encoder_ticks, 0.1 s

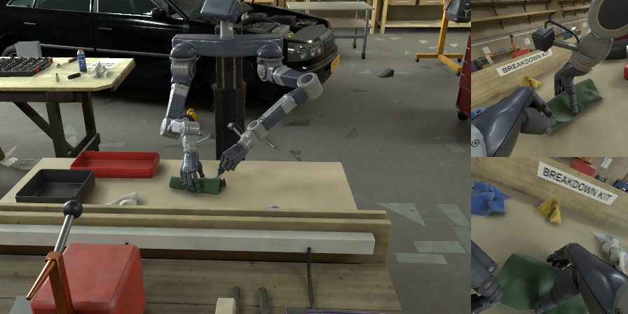R joints 11 39 -36 74 11 -67 44, 635 -77 841, 6 29 -96, 98 -21 0, 75, tips 11 -7 124, 21 86 129, 4 80 125, -12 81 122, -28 82 109. L joints 30 86 -121 85 -8 -13 128, 581 3 877, 15 -47 -87, -87 35 -34, 0, tips 13 -40 125, 17 -49 125, 6 -45 63, -10 -43 56, -22 -42 51. Torso joints 560. Base. Camera 2276 159 1744, -90 -5 -43, -5 100 -1
2170,2495,1635,2885,2178,1288,2549,75,11,-7,124,21,86,129,4,80,125,-12,81,122,-28,82,109,2393,3030,668,3020,1956,1905,3499,0,13,-40,125,17,-49,125,6,-45,63,-10,-43,56,-22,-42,51,560,0,0,2048

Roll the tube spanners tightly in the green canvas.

2170,2495,1635,2885,2178,1288,2549,75,11,-7,124,21,90,128,4,80,125,-12,81,122,-28,82,109,2396,3026,668,3023,1954,1901,3497,0,20,-78,105,25,-15,104,6,-45,63,-10,-43,56,-21,-41,51,560,0,0,2048
